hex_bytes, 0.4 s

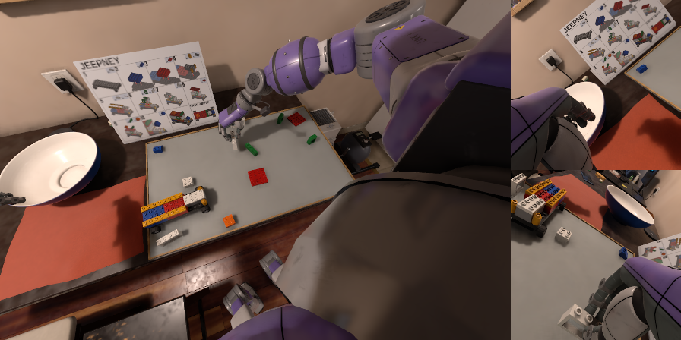R -84 502 424, 1 100 0, -98 1 -21, 10, tips 15 34 124, 24 60 125, 6 60 125, -10 41 58. L -526 365 68, 0 100 0, 19 0 -98, 96, tips 15 12 123, 21 -106 124, 4 -106 125, -13 -107 122. Base. Head -41 61. Camera 587, 0 87 49, 100 0 0

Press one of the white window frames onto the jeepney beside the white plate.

86E86278E8008007E4FFF80080080080080080080080080080080C7EC800800800800800800000800800800800800800800800800800800800800800800800800
